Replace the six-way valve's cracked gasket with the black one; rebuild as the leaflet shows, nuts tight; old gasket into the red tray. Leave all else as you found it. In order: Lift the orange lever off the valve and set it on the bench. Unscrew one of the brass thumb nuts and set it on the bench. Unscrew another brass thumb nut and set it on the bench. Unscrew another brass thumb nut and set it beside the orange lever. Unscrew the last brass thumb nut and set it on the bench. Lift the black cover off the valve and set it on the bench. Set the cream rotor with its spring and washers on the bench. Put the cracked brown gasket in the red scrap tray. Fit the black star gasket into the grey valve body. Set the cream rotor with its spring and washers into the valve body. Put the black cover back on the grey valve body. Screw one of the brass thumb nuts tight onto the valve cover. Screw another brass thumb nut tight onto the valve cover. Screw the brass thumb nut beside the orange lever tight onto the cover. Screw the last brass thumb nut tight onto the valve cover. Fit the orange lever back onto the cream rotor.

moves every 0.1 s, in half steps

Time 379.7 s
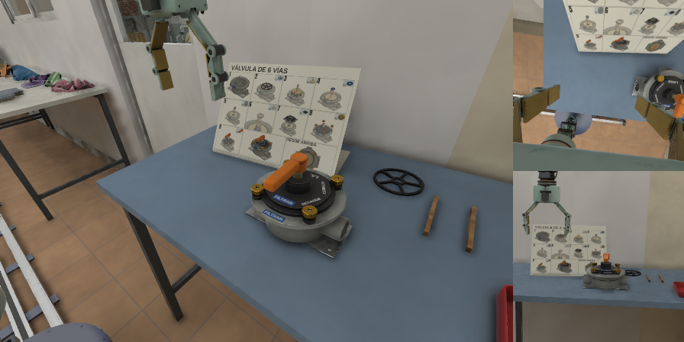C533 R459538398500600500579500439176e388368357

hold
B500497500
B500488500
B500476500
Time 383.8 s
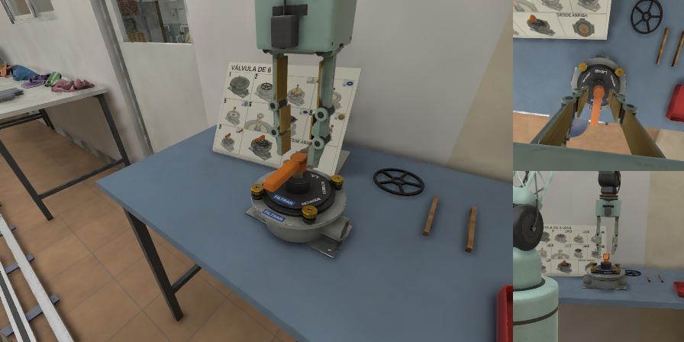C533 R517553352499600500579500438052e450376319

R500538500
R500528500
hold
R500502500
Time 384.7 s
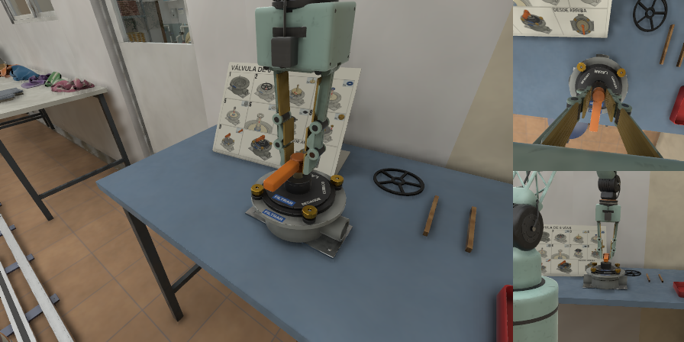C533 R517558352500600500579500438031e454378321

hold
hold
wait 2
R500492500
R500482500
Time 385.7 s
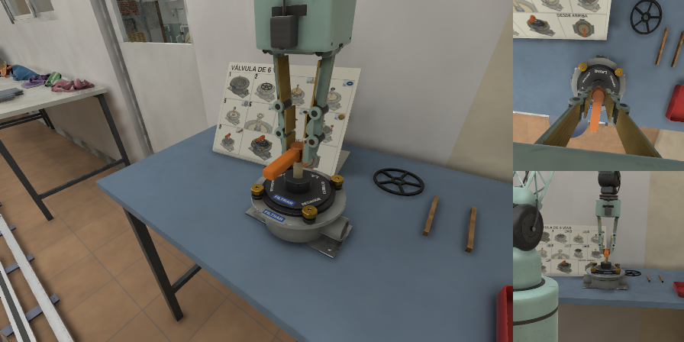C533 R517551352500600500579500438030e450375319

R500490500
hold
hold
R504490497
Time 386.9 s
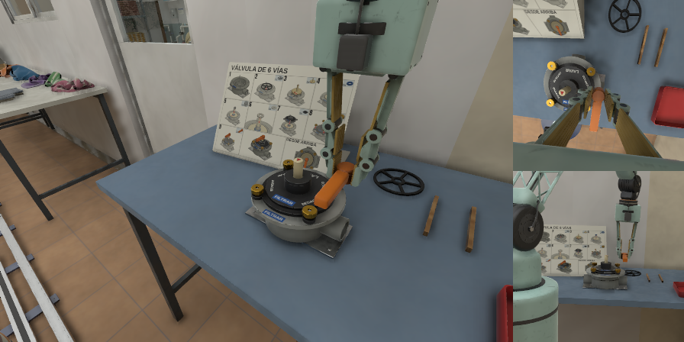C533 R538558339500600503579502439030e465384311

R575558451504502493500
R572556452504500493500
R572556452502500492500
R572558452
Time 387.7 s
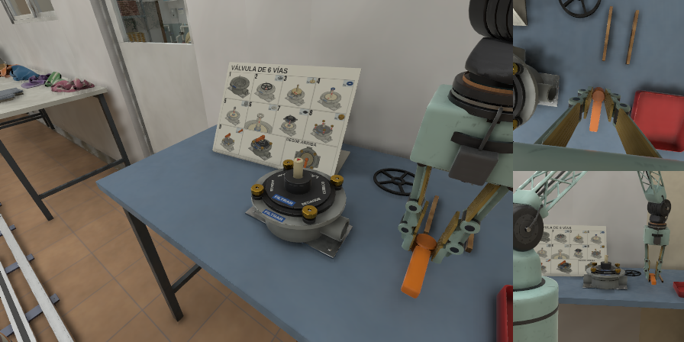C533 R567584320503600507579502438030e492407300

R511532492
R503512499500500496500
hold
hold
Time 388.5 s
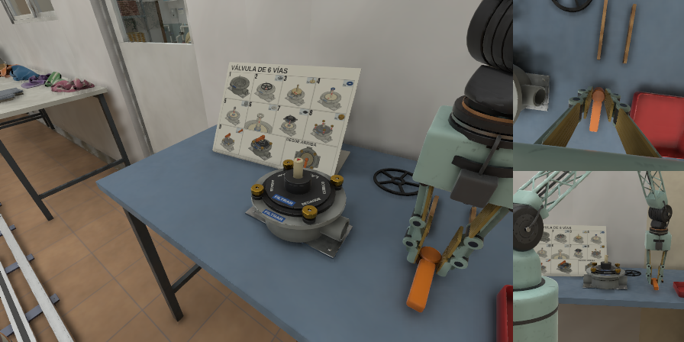C533 R569589318506600508578500438030e494410300

R500518500
R500518500500500500521
R500512500
hold
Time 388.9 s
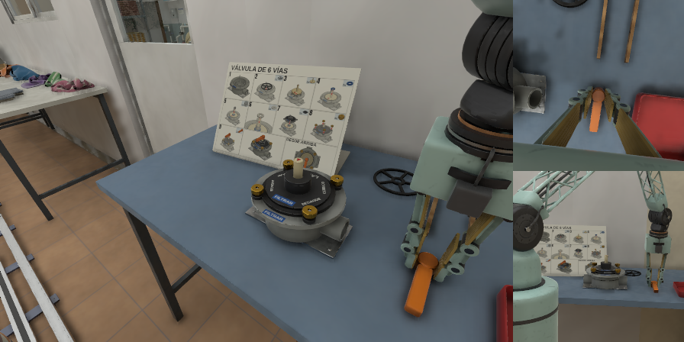C533 R569592318505600507578500438033e496412300

hold
hold
hold
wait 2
R500488500500508500500
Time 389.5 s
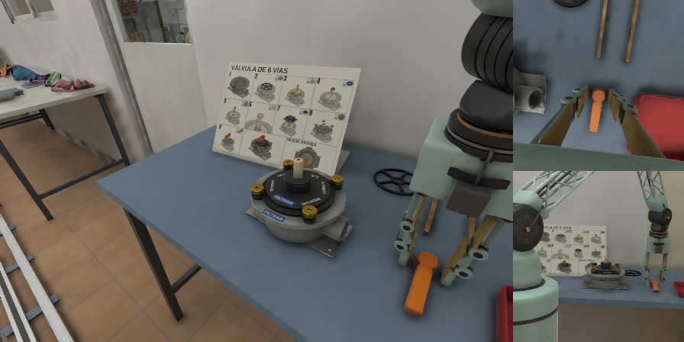C533 R569592318506600507578500438052e496412300

R500470500499522502500
R499444502501540503500
R499426502502556505487
R496418500503564506500
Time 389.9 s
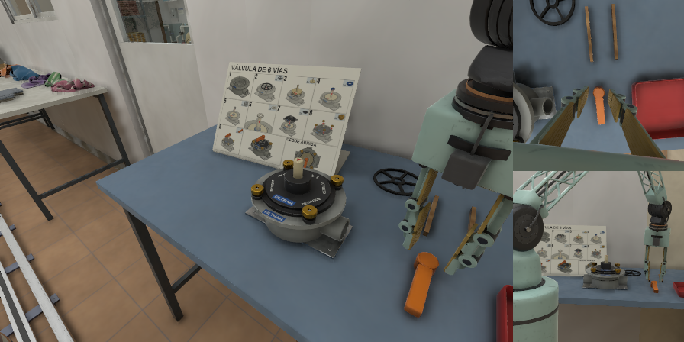C533 R569581319506600507558502418052e490405300

R489424503503568508500
R465434516501568507500
R441442528501568507500
R421450536502570505500
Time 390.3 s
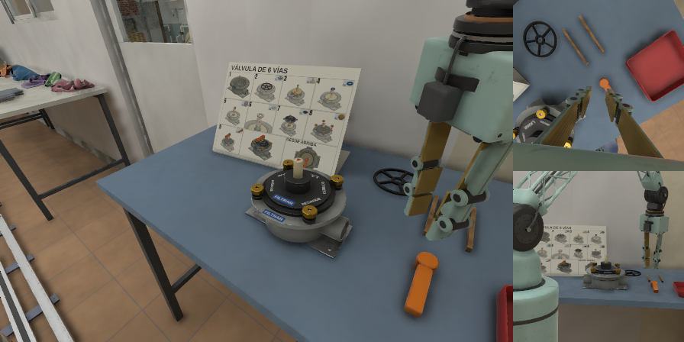C533 R561566322505600506509505401039e480394301

R412460540501570507500
R406466542501568507500
R406468542503568508500
R407470540503568508500
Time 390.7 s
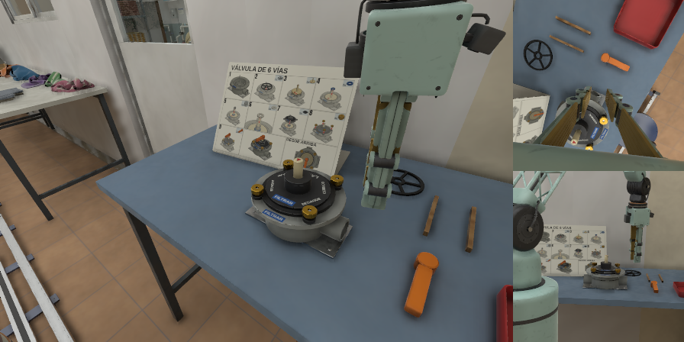C533 R542558330505600504457506410039e465382306

R407470540502566510500
R409472541502564510500
R410470539501566507500
R409472541501566507500
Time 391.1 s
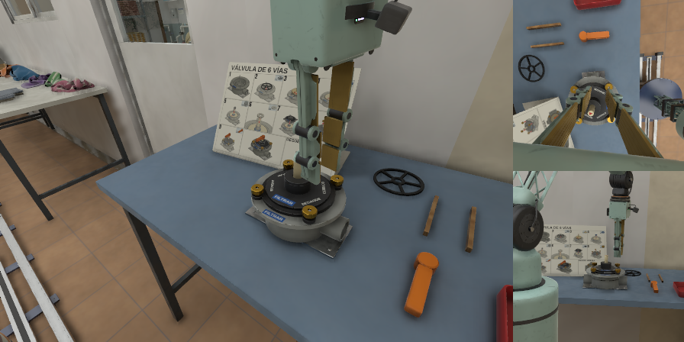C533 R522551339504600503418505443039e451373310

R409472541503566508500
R413480538503564508500
R416488536501564507500
R434506531501566507500
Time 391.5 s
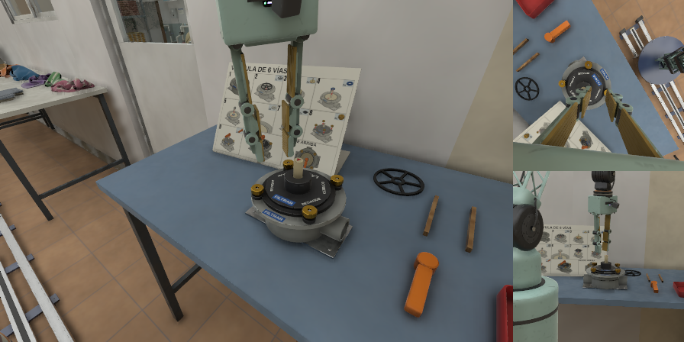C533 R502547347504600502401504489039e438367313

R456528520501568507500
R479554510501568507500
R494574503502570505500
R499578502500568504500
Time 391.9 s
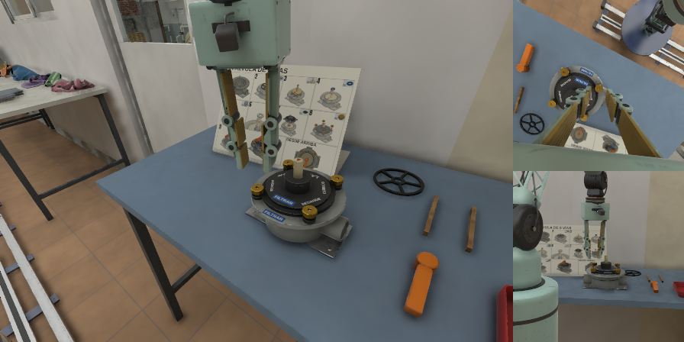C533 R497557350501600501409501541039e443371320

R498564499501564503500
R498546499500550500500
R500532500500534500500
R499520502500518500500
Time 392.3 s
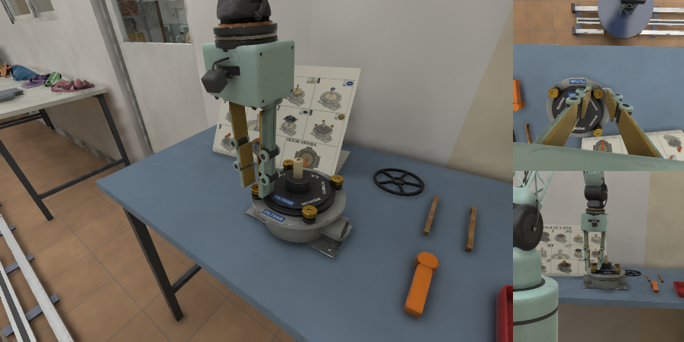C533 R496568350500600500431500573039e451378324

hold
hold
hold
R500500500500500500474
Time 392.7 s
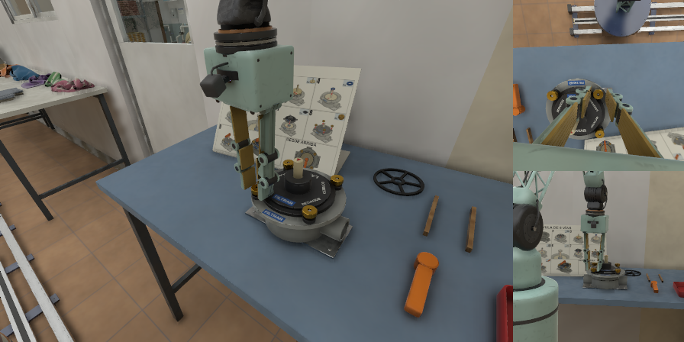C533 R496569350500600500433500574039e452378325

hold
hold
hold
hold
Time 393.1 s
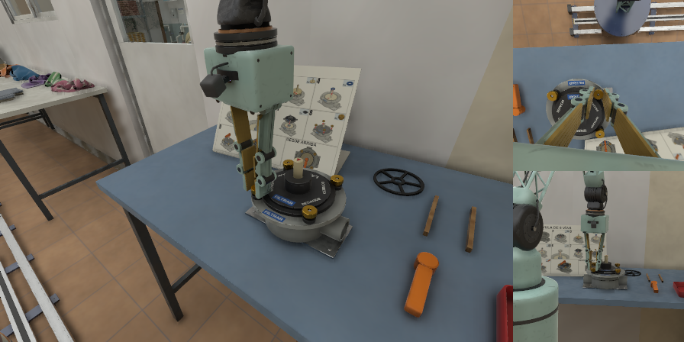C533 R496569350500600500433500574023e452378325

hold
hold
R500500500500490500500
R500500500500476500500
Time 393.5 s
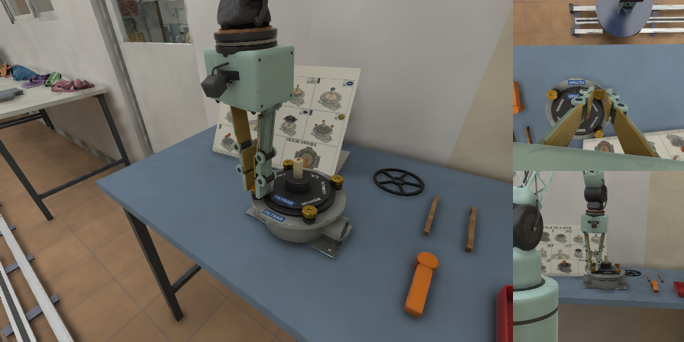C533 R496569350500600500429500571023e452378325

R500500500500456500500
R500500500500434500500
R500500500500422500500
R500500500500420500500
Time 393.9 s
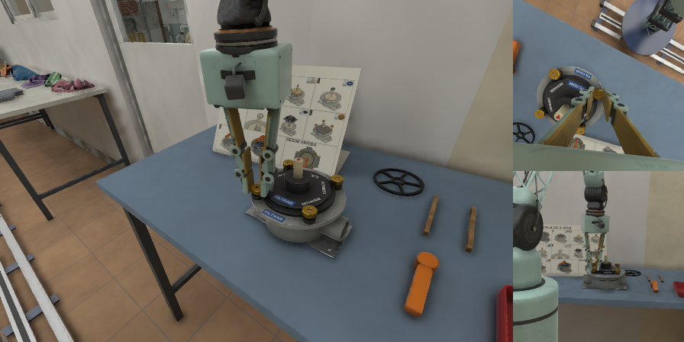C533 R496569350500600500404500527023e452378325

R500500500500420500500
R499500502500420500500
R499500502500418500500
R499500502500418500500
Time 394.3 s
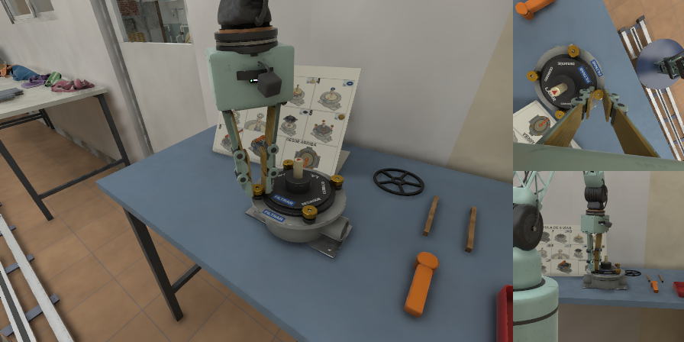C533 R496569350500600500406500466023e452378325

R500498500500418500500
R499498502500418500500
R499498502500420500500
R497498501500420500500
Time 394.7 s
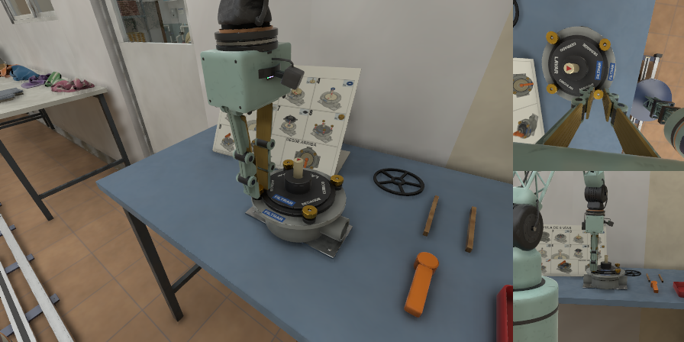C533 R497569350500600500443500418023e452378325

R498498499500418500500
R498498499500418500500
R497498501499420502500
R497498501499418502500
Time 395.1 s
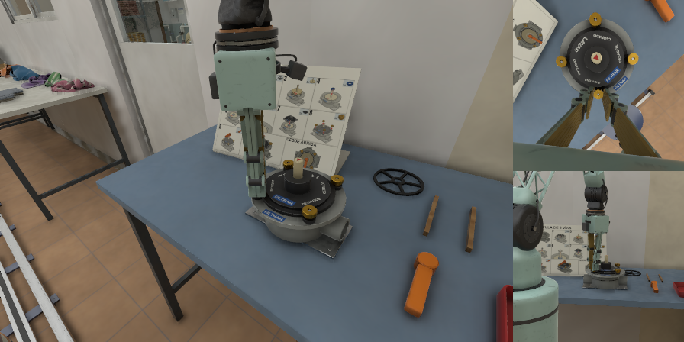C533 R497569350500600500502500400023e452378325

R498498499500418500500
R498498499500418500500
R498498499500420500500
R498498499499420502500
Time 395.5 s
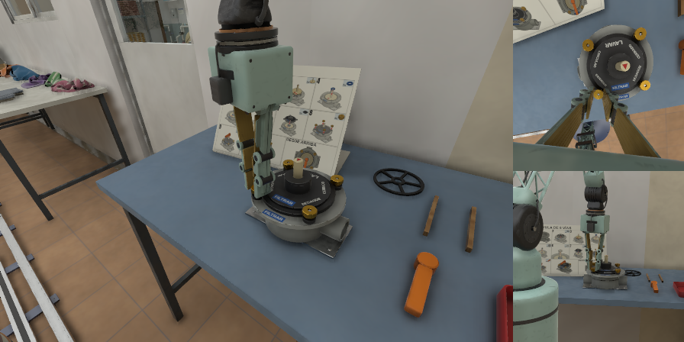C533 R497569350500600500560500420023e452378325

R498496499500418500500
R498496499500418500500
R498496499500418500500
R498496499498420499500
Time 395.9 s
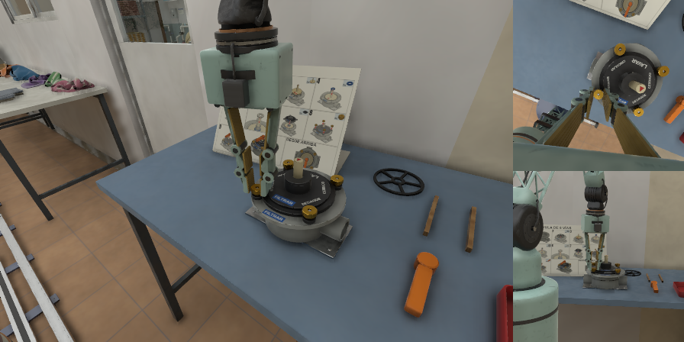C533 R496569350500600500596500471023e452378324

R498496499498422499500
R499496497500422500500
R499496497500422500500
R501496498498422499500
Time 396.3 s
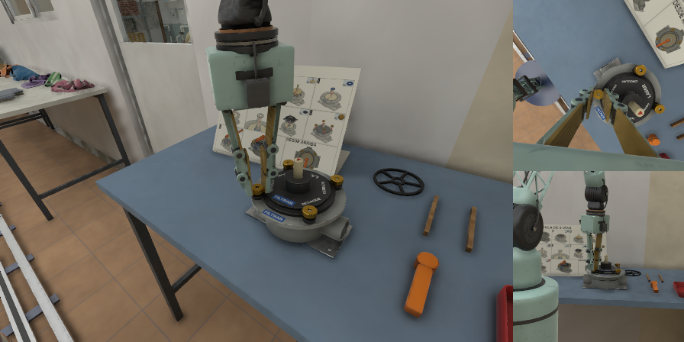C533 R496569350500600501595500530023e452378324

R500496500498422499500
R500496500500420500500
R500496500502422501500
R501496498498422499500
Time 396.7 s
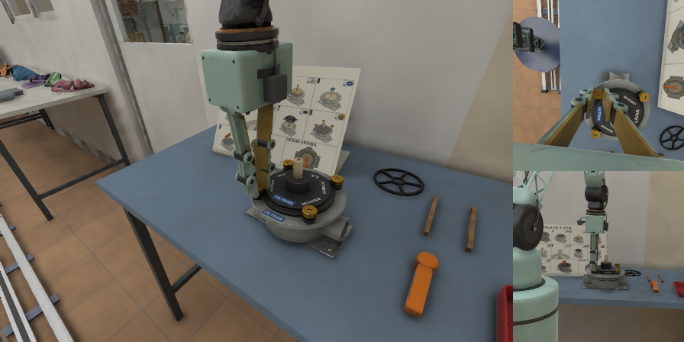C533 R496569350500600500562500579023e452378324

R501496498499422497500
R500496500500422500500
R500496500500422500500
R500494500500422500500
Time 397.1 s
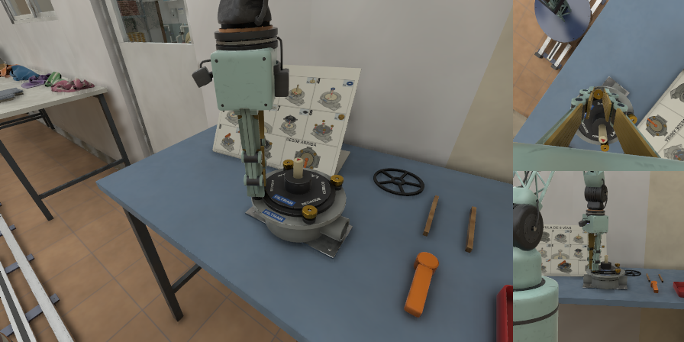C533 R496569350500600500506500600023e451378324

R500494500500428500500
R500494500500448500500
R500494500500470500500
hold
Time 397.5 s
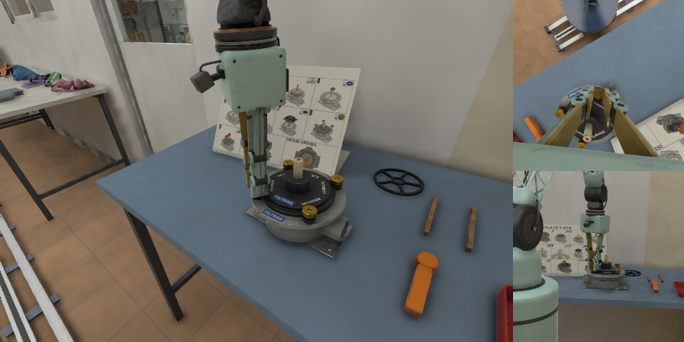C533 R496569350500600500472500596023e451378324

R500494500500496500500
hold
hold
R500494500500502500512
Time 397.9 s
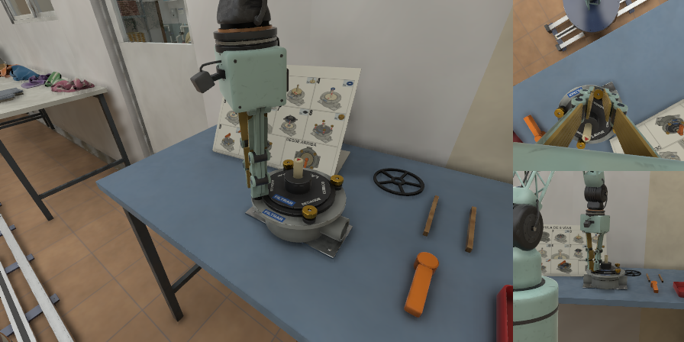C533 R496569350500600500471500596023e451378324

hold
hold
R500500500
R500502500500506500500
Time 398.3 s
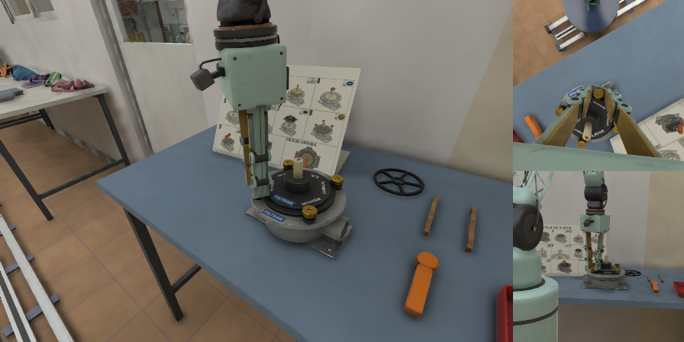C533 R496568350500600500472500596035e451377324

R500502500500520500500
R500500500500538500500
R500500500500560500500
R500500500500574500500
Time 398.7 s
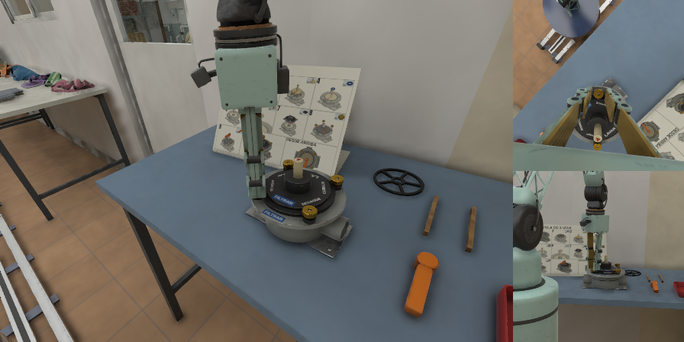C533 R496568350500600500507500600035e451378324

R500500500500578500500
R500502500500580500500
R500500500500580500500
R500500500500578500500
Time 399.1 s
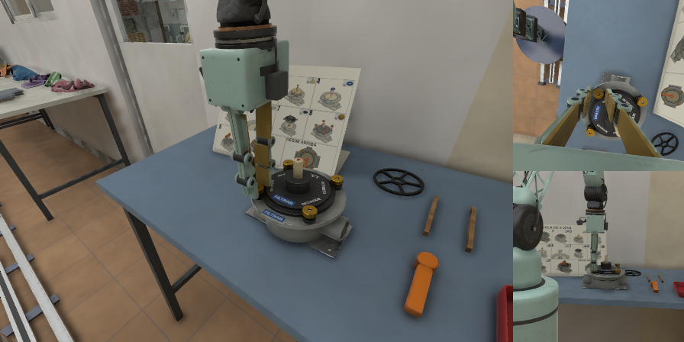C533 R496569350500600500563500578035e451378324

R500500500500578500500
R500500500500580500500
R500500500500580500500
R500500500500578500500
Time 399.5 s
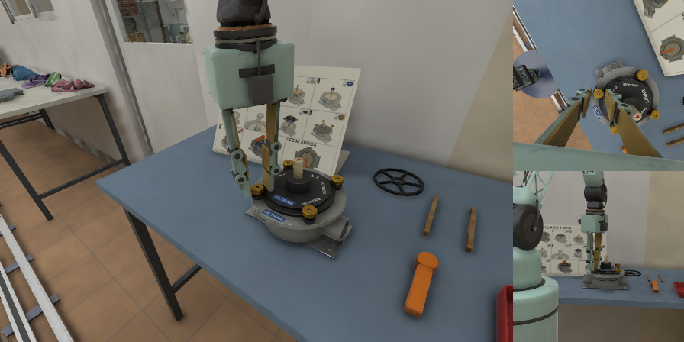C533 R496568350500600500596500528035e451378324

R500500500500578500500
R500502500500580500500
R500500500500578500500
R500500500500578500500
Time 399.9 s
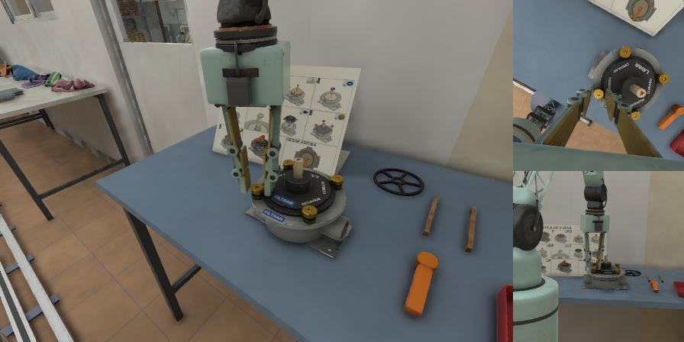C533 R496569350500600500595500468035e451378325

R500500500500580500500
R500500500500580500500
R500500500500578500500
R500500500500578500500
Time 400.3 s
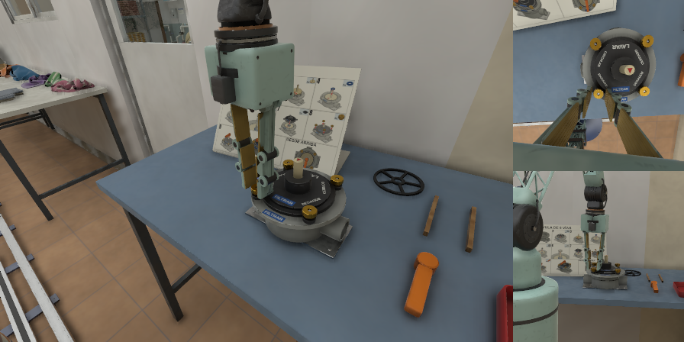C533 R496569350500600499560500420035e451378325

R500502500500580500500
R500502500500580500500
R498500499500578500500
R500500500500578500500
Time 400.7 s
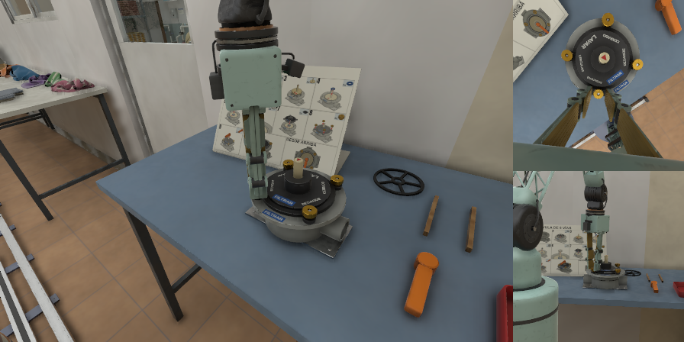C533 R496569350500600499503499400035e451378325

R500500500500578500500
R500500500500580500500
R500500500500580500500
R500500500501578498500
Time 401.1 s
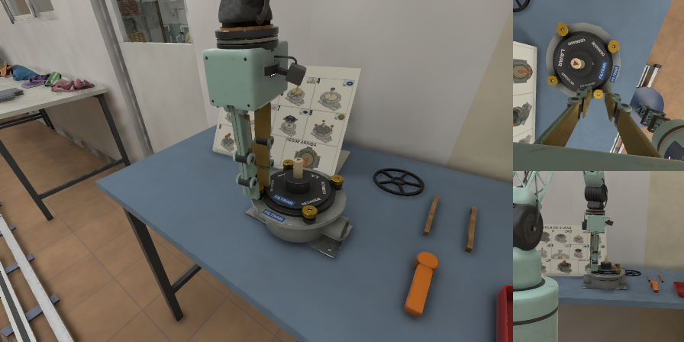C533 R497569350500600500445499416035e451378325

R500502500501578498500
R498500499500580500500
R500500500502580501500
R500500500502578501500
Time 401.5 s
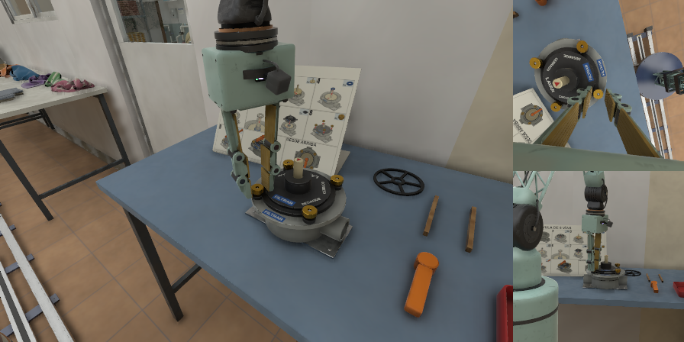C533 R496569350500600500407500463035e451378324

R500500500500578500500
R502500501500578500500
R500500500500580500500
R500500500500576500500
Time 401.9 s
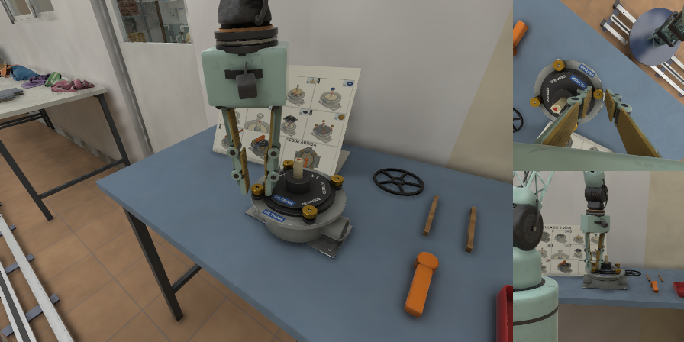C533 R496569350500600500403500522035e452378324

R500502500500560500500
R500500500500542500477
R500500500500522500500
hold
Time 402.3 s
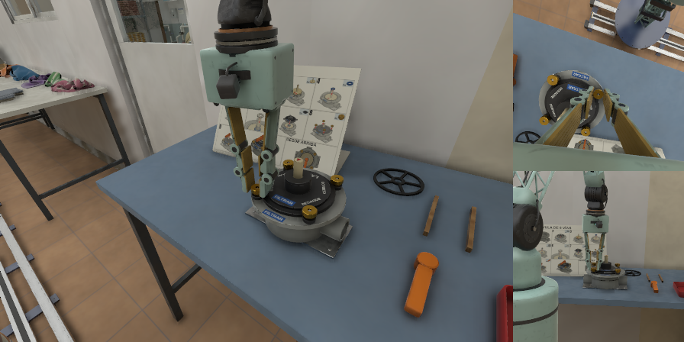C533 R496569350500600500412500548023e452378324

hold
hold
hold
hold
R500500500500488500500
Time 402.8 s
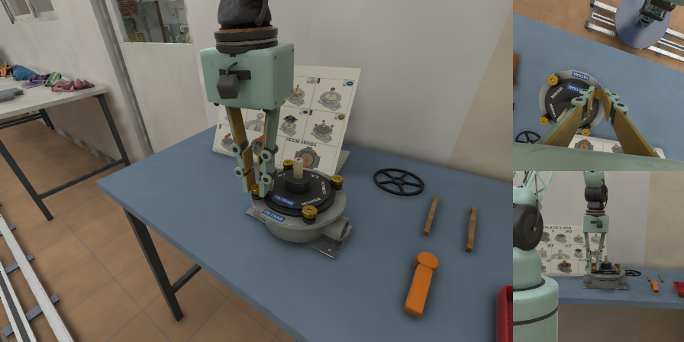C533 R496569350500600500411500546022e452378324

R500500500500472500500
R500500500500450500500
R500500500500430500500
R500500500500422500500
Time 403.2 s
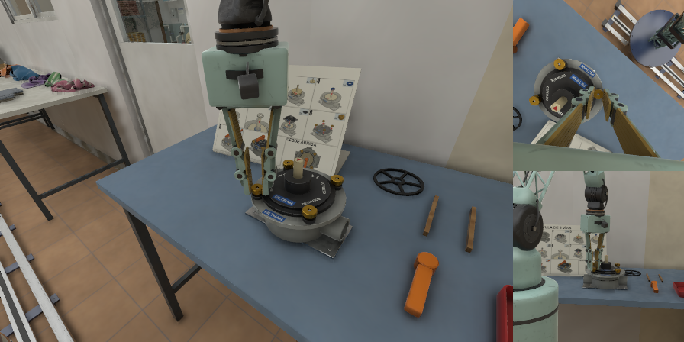C533 R496569350500600500400500505022e452378324

R500500500500422500500
R500498500500422500500
R500498500500420500500
R500498500500420500500
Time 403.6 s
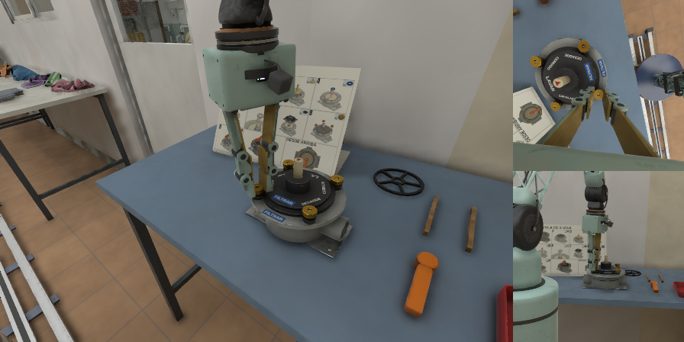C533 R496569350500600500415500447022e452378324

R500498500500422500500
R500498500500422500500
R500498500500420500500
R500498500500420500500
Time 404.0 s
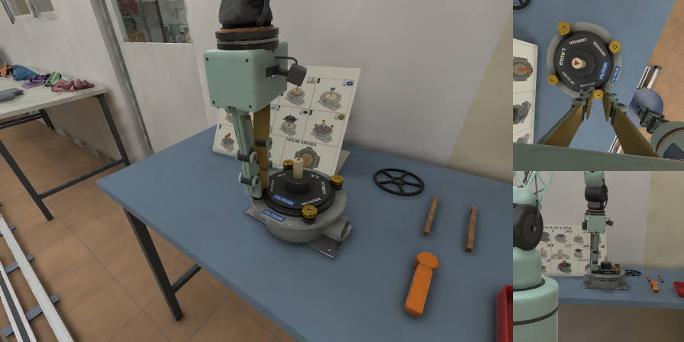C533 R496569350500600500461500408022e452378324

R500498500500422500500
R498498499500422500500
R498498499500420500500
R498498499500420500500
